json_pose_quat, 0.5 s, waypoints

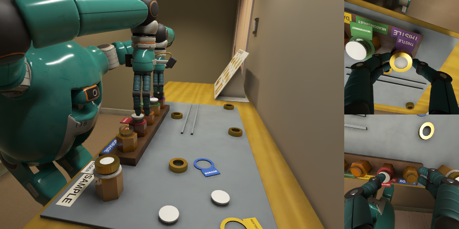R 441 -132 152, -1 0 -100, 29 -96 0, 68, tips 0 -43 146, 12 42 147, -12 42 147. L 366 182 103, 0 0 -100, -32 95 0, 40, tips 0 29 145, 12 -28 146, -12 -28 147. Base. Camera 664 -628 330, -26 90 -36, 96 29 2
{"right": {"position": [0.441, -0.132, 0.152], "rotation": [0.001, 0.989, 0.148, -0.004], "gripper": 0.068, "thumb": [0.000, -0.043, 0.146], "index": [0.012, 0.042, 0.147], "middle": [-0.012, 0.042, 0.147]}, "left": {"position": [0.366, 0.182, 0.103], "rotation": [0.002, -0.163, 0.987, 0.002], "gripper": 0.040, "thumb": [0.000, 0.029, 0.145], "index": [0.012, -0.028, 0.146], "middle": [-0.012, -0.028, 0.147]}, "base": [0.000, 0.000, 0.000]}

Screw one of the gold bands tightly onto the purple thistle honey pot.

{"right": {"gripper": 0.069, "index": [0.012, 0.043, 0.147]}, "left": {"rotation": [0.002, -0.166, 0.986, 0.004], "gripper": 0.052, "thumb": [0.000, 0.034, 0.145], "index": [0.012, -0.034, 0.146], "middle": [-0.012, -0.034, 0.147]}}
